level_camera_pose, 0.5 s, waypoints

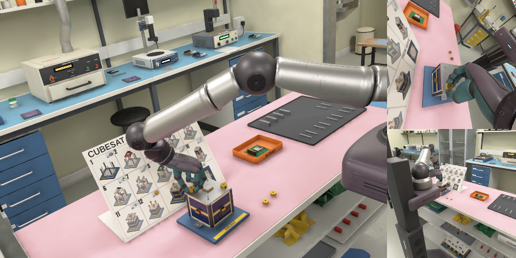R -91 597 911, 0 100 0, 97 0 24, 11, tips 14 34 124, 24 60 125, 6 59 125, -10 43 56, -22 42 51. Base. Camera 1585, -6 41 91, 99 14 0
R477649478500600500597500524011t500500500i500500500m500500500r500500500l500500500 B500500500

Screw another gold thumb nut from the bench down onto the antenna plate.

R477649478501600500594499535020t500493500i500506500m500507500
